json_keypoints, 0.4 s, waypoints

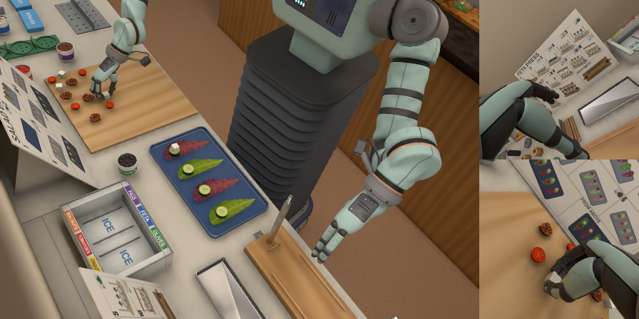R 458 -374 28, 0 0 -100, 100 -5 0, 15, tips 13 25 104, 18 53 105, 3 51 105. L 506 401 286, 0 0 -100, -100 0 0, 81, tips 13 10 103, 18 -89 104, 3 -90 105. Base. Camera 963 445 908, -55 -34 -76, -68 71 17
{"right": {"points": [457.9, -374.2, 148.4, 441.1, -373.3, 28.4, 475.7, -374.9, 28.5], "thumb": [12.9, 25.1, 104.3], "index": [17.5, 53.2, 105.3], "middle": [3.3, 51.5, 105.3]}, "left": {"points": [506.5, 401.4, 406.0, 455.9, 401.5, 286.1, 556.5, 401.4, 285.8], "thumb": [12.7, 10.3, 103.3], "index": [17.8, -89.0, 104.3], "middle": [3.4, -89.5, 105.3]}, "base": [0.0, 0.0, 0.000]}

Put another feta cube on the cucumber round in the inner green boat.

{"right": {"points": [457.9, -373.5, 163.2, 448.4, -372.9, 43.2, 468.4, -373.8, 43.2], "thumb": [12.8, 32.6, 103.1], "index": [17.7, 48.2, 104.2], "middle": [3.2, 49.4, 104.2]}, "left": {"points": [506.5, 401.3, 406.0, 455.8, 401.3, 286.2, 556.4, 401.3, 285.9]}, "base": [0.1, 0.1, 0.000]}
